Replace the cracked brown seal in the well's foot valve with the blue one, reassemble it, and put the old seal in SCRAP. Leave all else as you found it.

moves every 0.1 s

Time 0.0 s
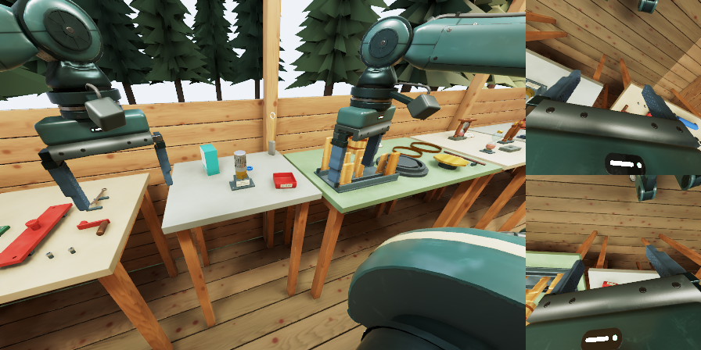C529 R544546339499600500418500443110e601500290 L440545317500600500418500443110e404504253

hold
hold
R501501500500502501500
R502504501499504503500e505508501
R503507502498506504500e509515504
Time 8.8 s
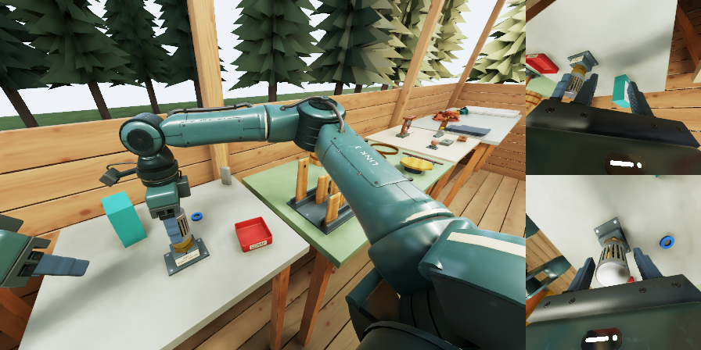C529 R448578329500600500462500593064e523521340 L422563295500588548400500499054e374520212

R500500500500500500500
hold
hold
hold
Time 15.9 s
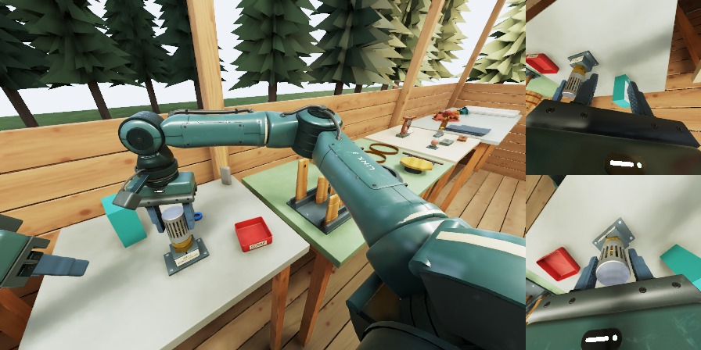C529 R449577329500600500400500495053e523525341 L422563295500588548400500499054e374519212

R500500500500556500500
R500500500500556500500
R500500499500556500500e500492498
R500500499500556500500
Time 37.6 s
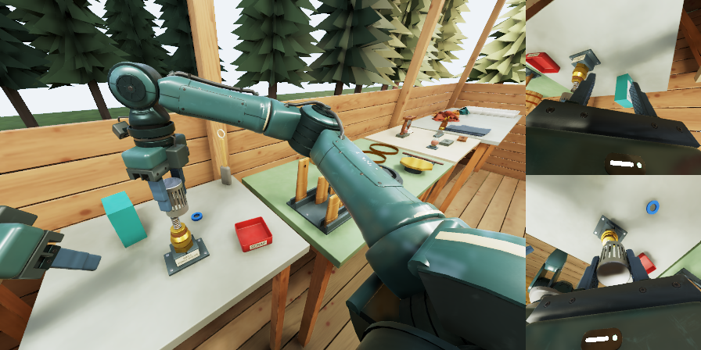C529 R451560332500600500517500598045e522525341 L425563298500588548400500499062e375519215

R524500532500510500500 L523498530
R529509539500515500500e532506507 L531498540e520487549
R532520543500519500500e535510507 L536498546e527487554
R534528545500522500500e535515506 L537499547e531490552
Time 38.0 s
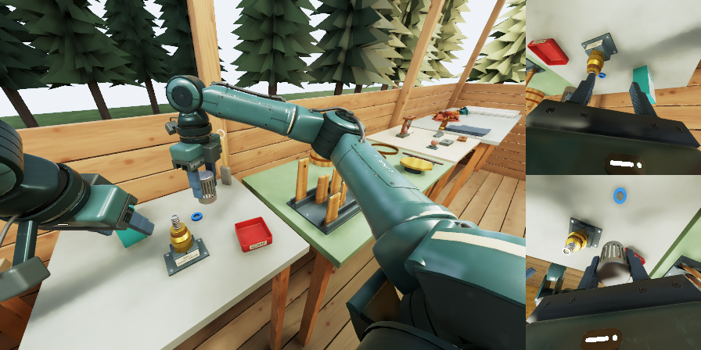C529 R464566349500600500540500591045e535528344 L438562315499588548400500499062e383514235

R533531545500523500500e533517504 L534500543
R532531544500522500500e529515502 L526507533
R531530542500521500500 L517514522
R526528535501518500500 L508517511
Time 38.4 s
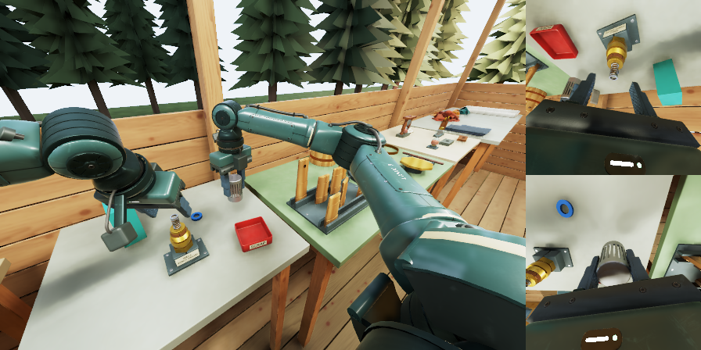C529 R478579368500600500568500574045e548535345 L448566328499588548400500499062e394514250

R519525526501514500500 L503514504
R511520514500508500500 L500508500
R504515506
R500508501
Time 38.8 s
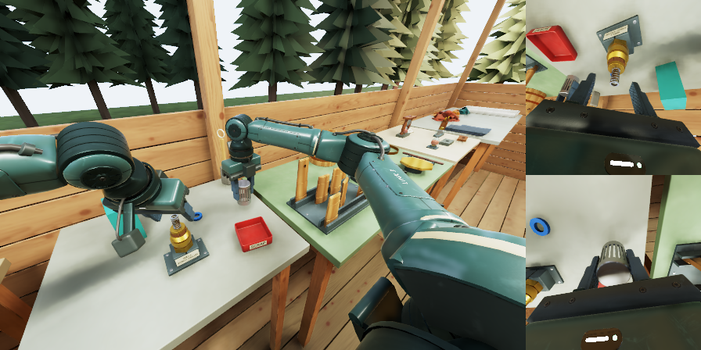C529 R482588374500600500574500567045e552539345 L449569329499588548400500499062e394515252

L500500499
hold
L500500500
hold
R500499500
R500500500 L500501500
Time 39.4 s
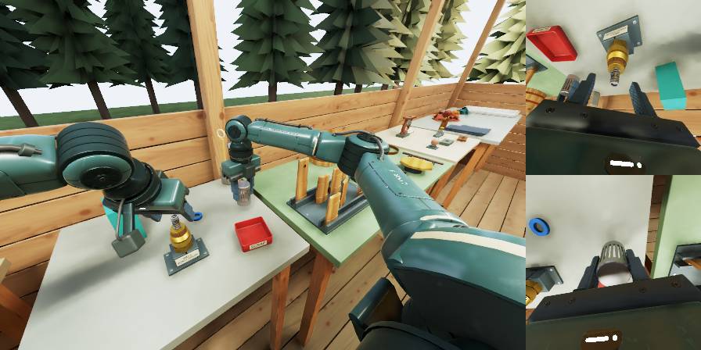C529 R482588373500600500574500567045e552540345 L449569329499588548400500499062e394515252

R500505500 L500504501
R500511500 L499509502500501500488
R500515500 L499512502
R499515501 L499512502500500500500
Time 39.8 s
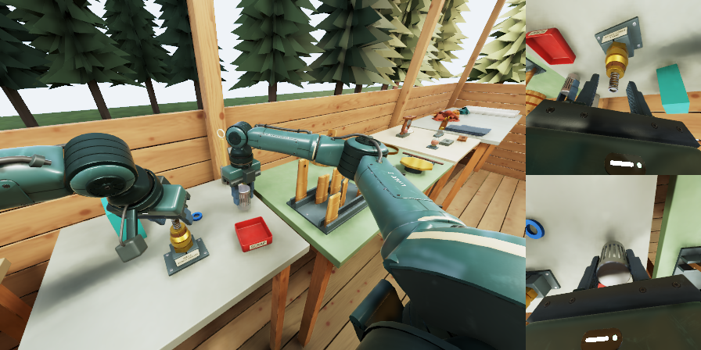C529 R482593374500600500574500567045e552542345 L448573329500588548400500500050e394517252

R500512500 L500510501
R500507500 L500508500
R500503500 L500505500
hold
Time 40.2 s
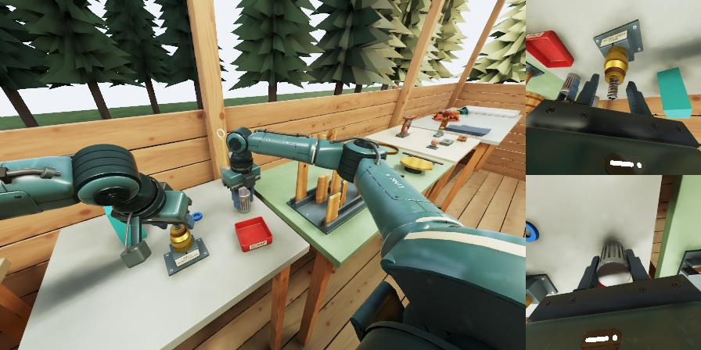C529 R482596374500600500574500567045e552543345 L448576330500588548400500499050e393519253

hold
L500499500500500500477
hold
hold
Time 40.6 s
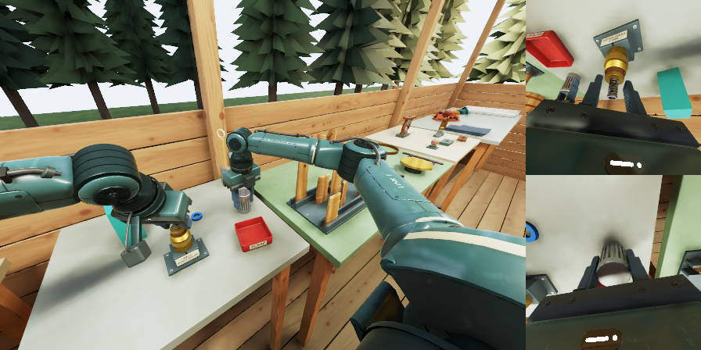C529 R482596374500600500574500567045e552543345 L448576330500588548400500499038e393519253

hold
hold
hold
R500500500500500500526
hold
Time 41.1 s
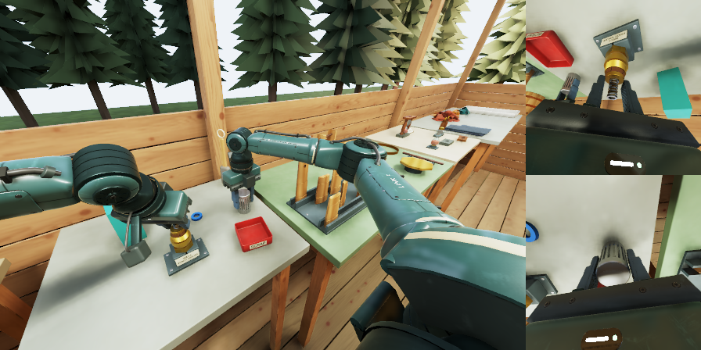C529 R482596374500600500574500567051e552543345 L448576330500588548400500499030e393519253

hold
hold
hold
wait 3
R500495500 L500496500
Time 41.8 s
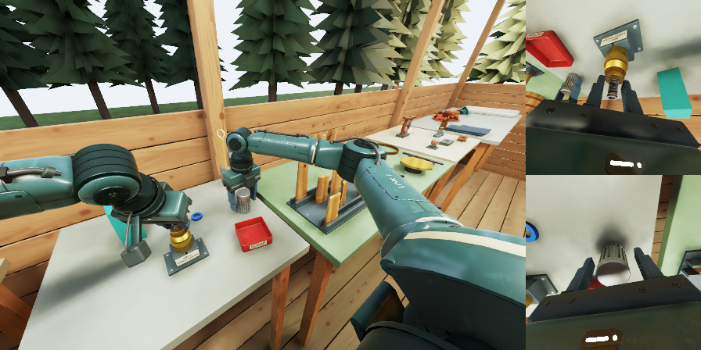C529 R482596374500600500574500567071e552543345 L448576330500588548400500499030e393519253

R500491500 L500491500
R500485500 L500487500
R500480500e498488500 L499485500
R500472500 L499483498
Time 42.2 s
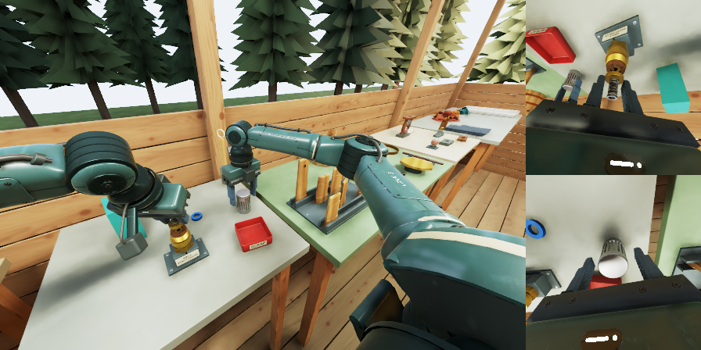C529 R482590374500600500574500567071e551540345 L448571330500588548400500499030e394517253

R500466499 L497483496
R498470497 L491488488e493491487
R495478492500499499480 L484494479
R487486482500497499500 L476497468
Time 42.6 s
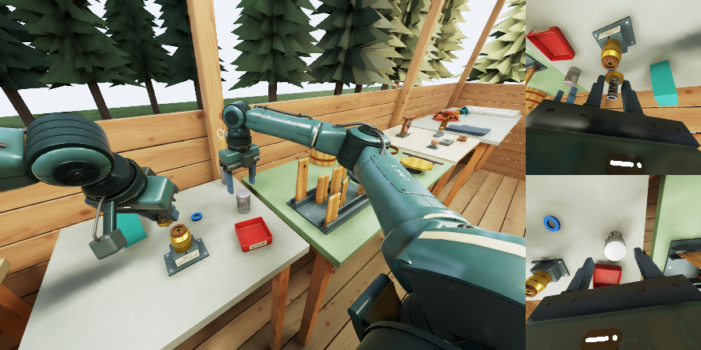C529 R481578372500600500574500567071e550535345 L444566325500588548400500499030e390514247

R479490471500495500500 L470497460
R472491461500493500500 L466497456
R467490454500492500500e476492500 L465497455e476505447
R464489451500492500500e472489498 L469497460
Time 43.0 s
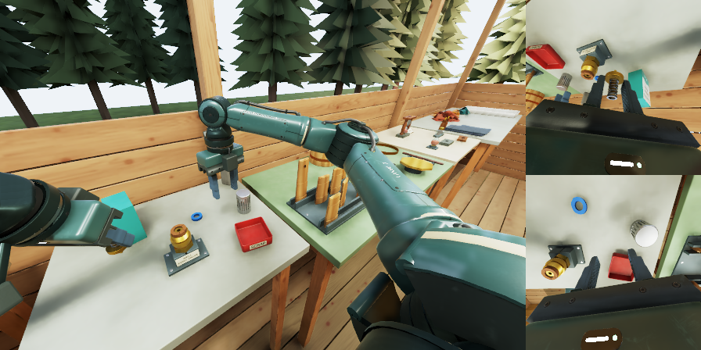C529 R469574357500600500567500574051e542533345 L431565307500588548400500499030e378517227

R464489451500492500500 L475498467
R466490454500492500500 L483499477
R469491456500493500500 L489499486
R475494464500494500500 L495499494
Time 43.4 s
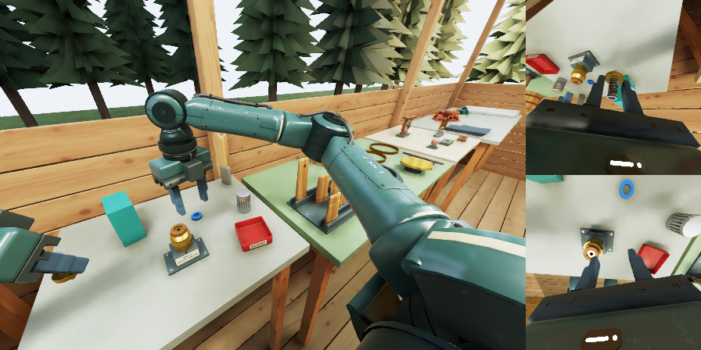C529 R456569339500600501559499581051e528529343 L423564296500588548400500500030e374519213

R481498474499496500500
R489505486499498500500
R495509494
R499507498
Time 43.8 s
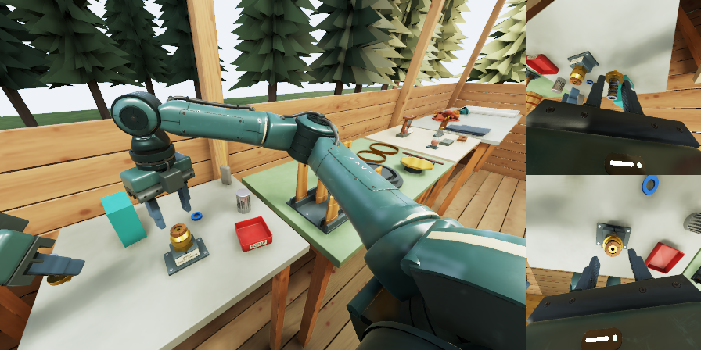C529 R449570329500600500555500583051e521529342 L423564296500588548400500499030e374519212

R500503500
hold
hold
hold
R500505500e503500501
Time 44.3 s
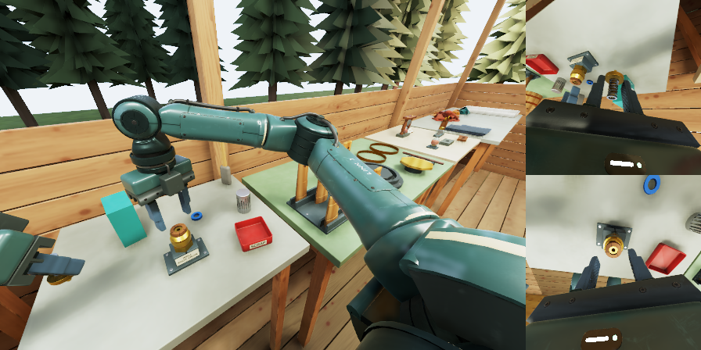C529 R449571329500600500555500583051e521530342 L423564296500588548400500499030e374519212

R500511501e502502501
R500514501
R500515501
R500512500
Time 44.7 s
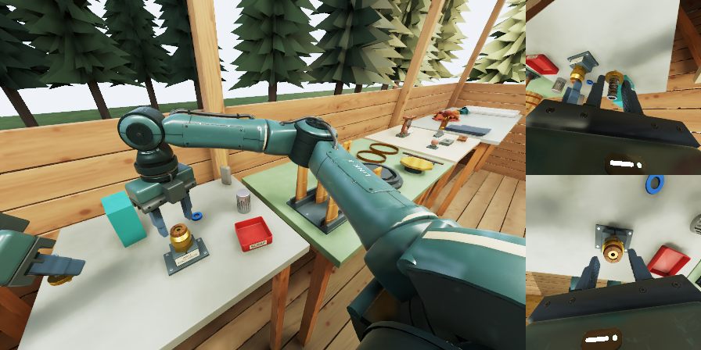C529 R449576329500600500555500583051e522532342 L423564296500588548400500499030e374520212

R500509500
R500505500
hold
hold
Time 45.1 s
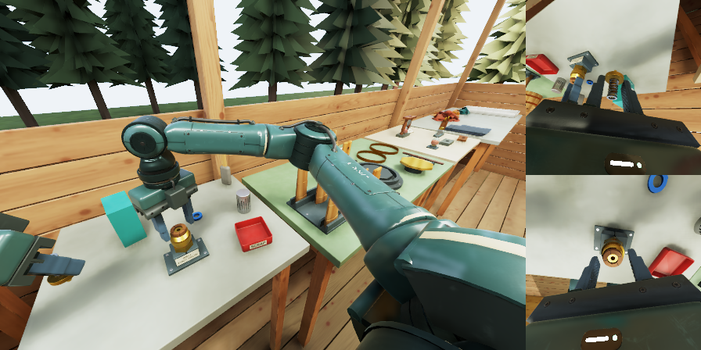C529 R449579329500600500555500583051e522533343 L423564296500588548400500499030e374520212

R500500500500500500471
hold
hold
hold
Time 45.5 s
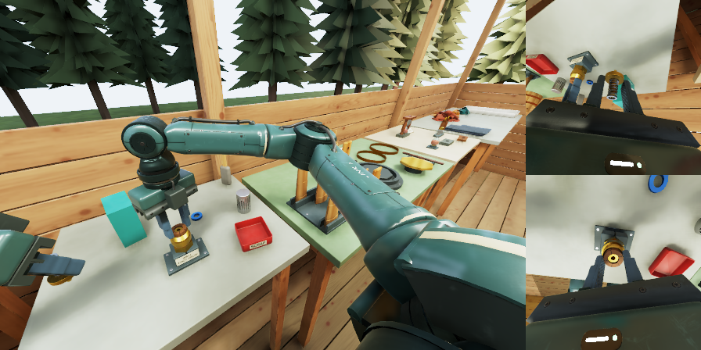C529 R449579329500600500555500583033e522533343 L423564296500588548400500499030e374520213

hold
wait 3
R500497501
R500493501
R500490500
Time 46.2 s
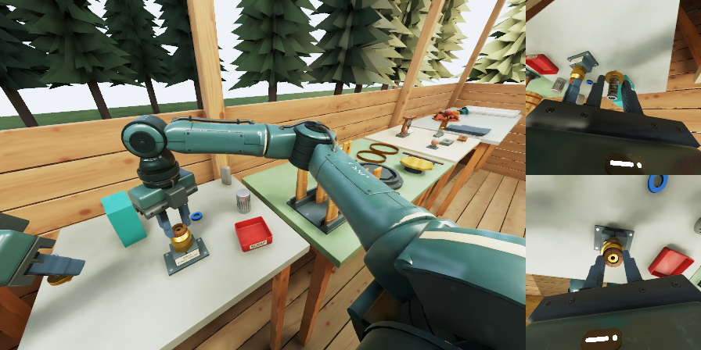C529 R449579329501600500555500583032e522533343 L423564296500588548400500499030e374519212

R500488500
R500490500
R500492500
R500492499
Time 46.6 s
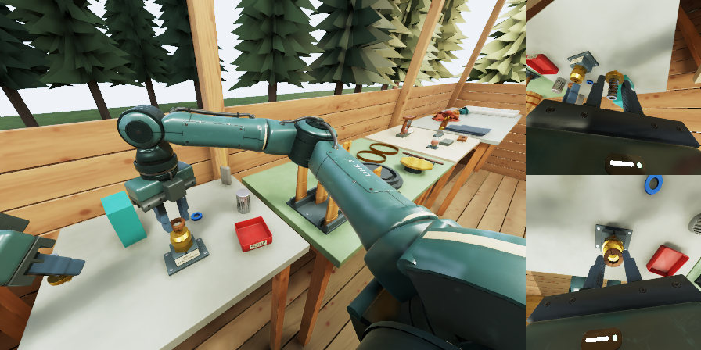C529 R449574329500600500555500583032e522531342 L423564296500588548400500499030e374520212

R500491499
R500492500
R500493500
hold
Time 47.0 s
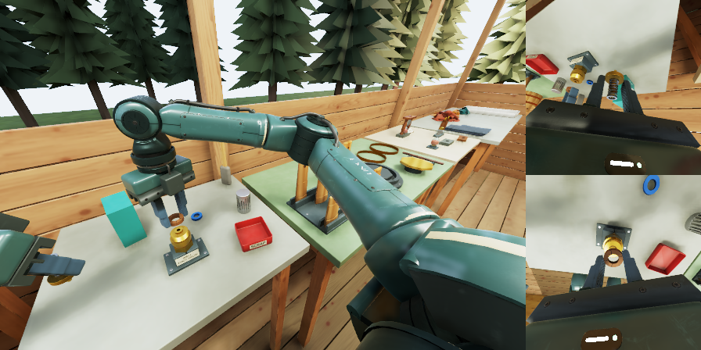C529 R449571329500600500555500583032e522530342 L423564296500588548400500499030e374520212

R500499500
hold
hold
R506501502500499500500
R513502504500498500500
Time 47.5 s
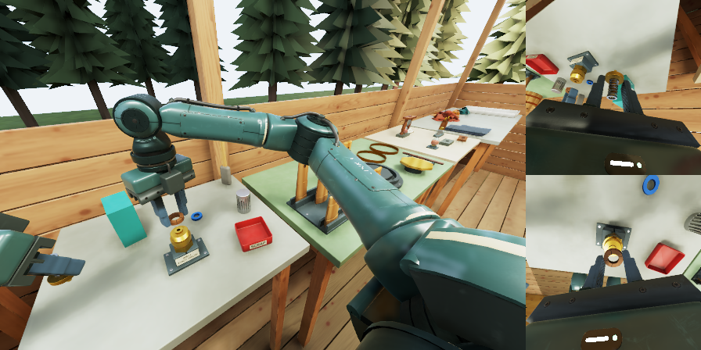C529 R450571329500600500555500584032e523530342 L423564296500588548400500499030e374520213

R524504509500497500500e526501506
R535505513500496500500
R548507518500494500500
R555509520500493500500
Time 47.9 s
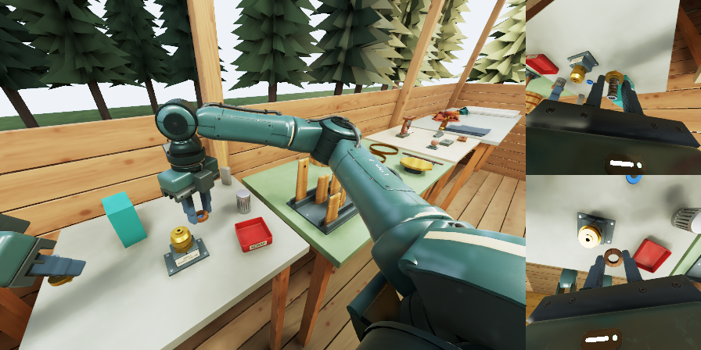C529 R464573335500600500549500587032e538532345 L422564296500588548400500499030e374520212

R555509520500493500500
R551509518500494499500e552508495
R540514515500495499500e543506493
R527520510500497500500
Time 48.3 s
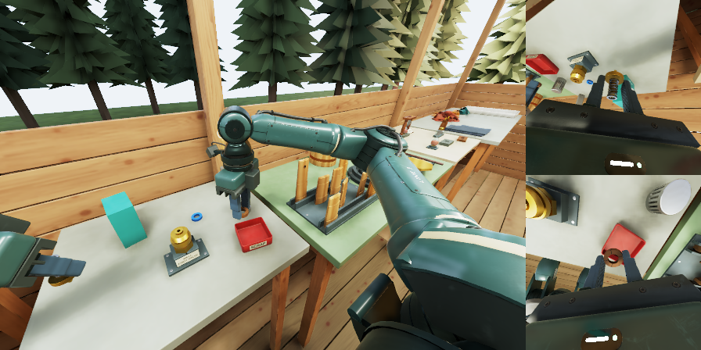C529 R485578342500600500541500591032e560536343 L422564296500588548400500499030e374520212

R514520505500498499500
R505515502
R501508501500500500500
hold
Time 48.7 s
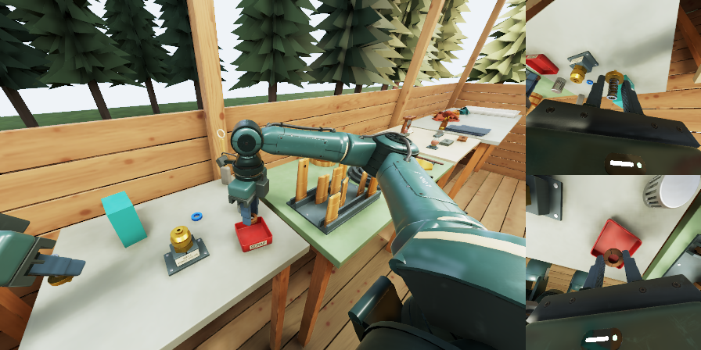C529 R489584344500600500539500592032e564539342 L423564296500588548400500499030e374520212

hold
hold
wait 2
R499499500
hold
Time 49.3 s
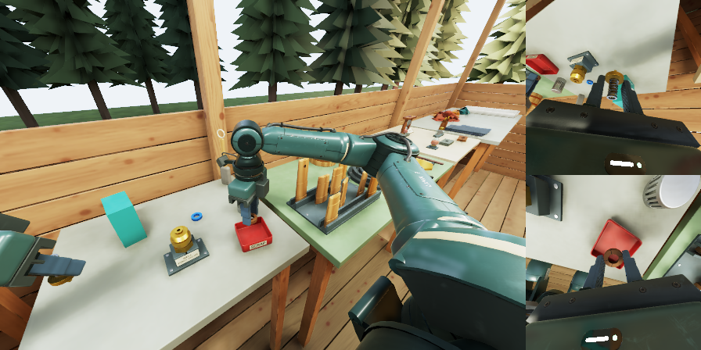C529 R489584344500600500539500592032e564539342 L423564296500588548400500499030e374520212

hold
hold
R501506501
R502514502
R503523502
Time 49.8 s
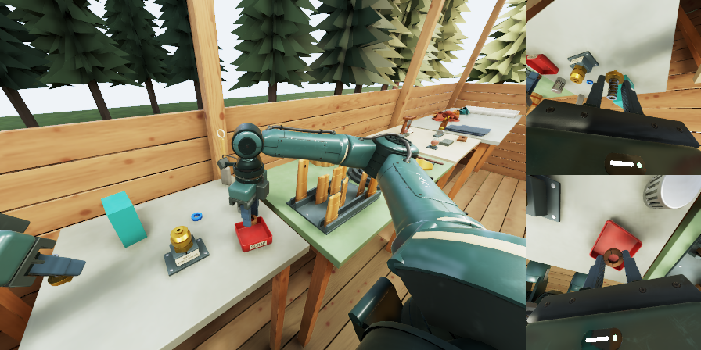C529 R489587344500600500540500592032e564540342 L423564296500588548400500499030e374520212

R502528502
R501527501
R500523500
R500516500
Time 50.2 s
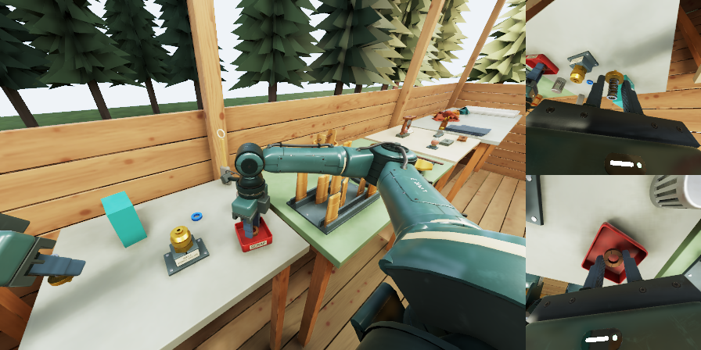C529 R490598345500600500539500592032e565545342 L423564296500588548400500499030e374520212

R500510500
hold
R500501500
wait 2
R500501500500500500510
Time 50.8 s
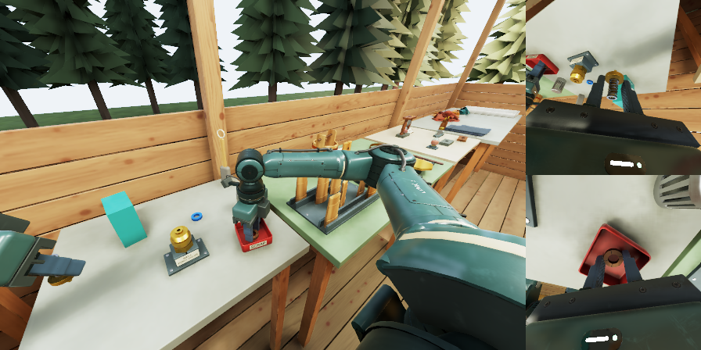C529 R490601345500600500539500592032e565546342 L423564296500588548400500499030e374520213

hold
hold
hold
hold
hold
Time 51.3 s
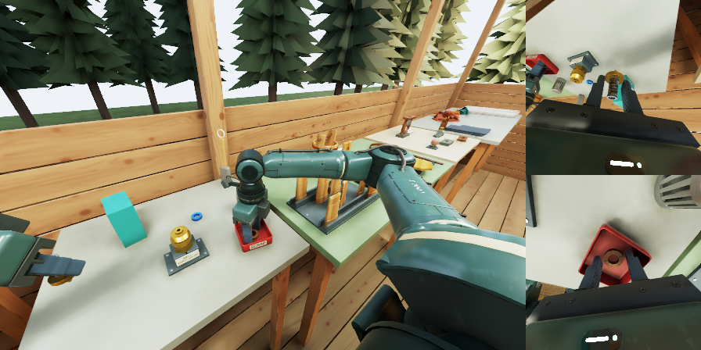C529 R490601345500600500539500592042e565546342 L423564296500588548400500499030e374520212

R500494500
R500487500
R498478501
R494473503500501500514
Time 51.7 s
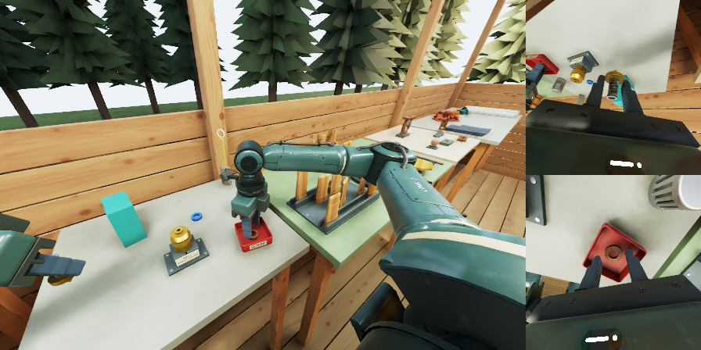C529 R489594345500600500540500592043e565544342 L422564296500588548400500499030e374520212

R484476507500504500500e482489505
R473484511500506500500e471491507
R460492516500508500500e459494508
R450498520500510500500e449497507
